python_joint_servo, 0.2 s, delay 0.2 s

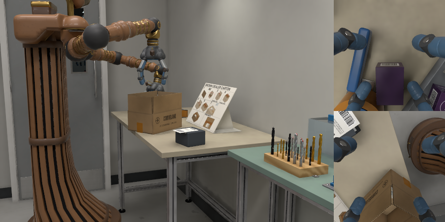R joints 79 95 -74 131 105 -99 -73, 478 -363 329, 0 0 -100, -61 80 0, 132, tips 0 -76 179, 75 0 179, 0 76 179, -75 0 179. L joints 67 84 -103 111 100 -81 41, 537 303 90, -25 -24 -94, -97 6 24, 98, tips 0 58 179, 59 0 179, 0 -59 179, -59 0 179. Torso joints 371. Base. Camera 285 -2208 467, 14 98 -16, 99 -14 0
right.servo_j([1.374, 1.658, -1.285, 2.292, 1.827, -1.725, -1.272])
right.gripper.move(0.132)
right.move_thumb(0.000, -0.076, 0.179)
right.move_index(0.075, 0.000, 0.179)
right.move_middle(0.000, 0.076, 0.179)
right.move_ring(-0.075, 0.000, 0.179)
left.servo_j([1.163, 1.474, -1.799, 1.940, 1.748, -1.407, 0.713])
left.gripper.move(0.098)
left.move_thumb(0.000, 0.058, 0.179)
left.move_index(0.059, 0.000, 0.179)
left.move_middle(0.000, -0.059, 0.179)
left.move_ring(-0.059, 0.000, 0.179)
torso.move(0.371)
base.move(0.000, 0.000, 0.000)

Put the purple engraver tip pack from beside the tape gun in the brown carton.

right.servo_j([1.375, 1.658, -1.284, 2.292, 1.828, -1.725, -1.272])
right.move_thumb(0.000, -0.075, 0.179)
right.move_ring(-0.076, 0.000, 0.179)
left.servo_j([1.156, 1.437, -1.852, 1.910, 1.699, -1.369, 0.694])
left.gripper.move(0.072)
left.move_thumb(0.000, 0.045, 0.179)
left.move_index(0.047, 0.000, 0.179)
left.move_middle(0.000, -0.047, 0.179)
left.move_ring(-0.047, 0.000, 0.179)
